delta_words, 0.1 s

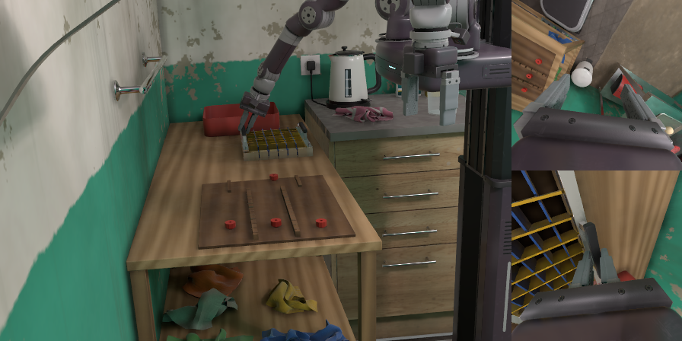R -69 492 2064, -43 88 19, -90 -43 -6, 18. L 306 253 1095, 1 100 0, 41 0 -91, 94. Base. Camera 571, -2 30 95, 100 6 0

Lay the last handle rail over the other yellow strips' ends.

R down 7 tipaway 0 close 10 L right 0 tipaway 0 B500500500
